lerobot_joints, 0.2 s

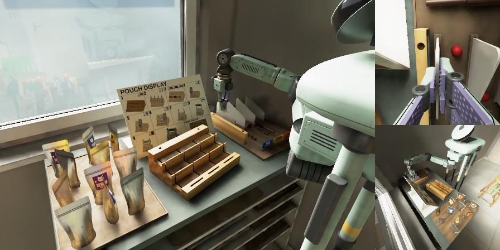R joints 57 103 -79 80 101 -102 -155, 778 -157 116, 0 0 -100, 0 -100 0, 3. Torso joints 601. Base. Camera -19 571 585, 74 -48 -48, -55 -84 0
{"j1.pos": 57.0, "j2.pos": 102.8, "j3.pos": -79.3, "j4.pos": 79.6, "j5.pos": 100.9, "j6.pos": -102.4, "j7.pos": -154.9, "grip.pos": 3, "t1.pos": 601.4, "forward.pos": 0.0, "left.pos": 0.0, "turn_left.pos": 0.0}

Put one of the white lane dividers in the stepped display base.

{"j1.pos": 56.1, "j2.pos": 105.0, "j3.pos": -77.5, "j4.pos": 77.1, "j5.pos": 102.3, "j6.pos": -105.0, "j7.pos": -155.7, "grip.pos": 0, "t1.pos": 601.1, "forward.pos": -0.2, "left.pos": 0.3, "turn_left.pos": 0.0}
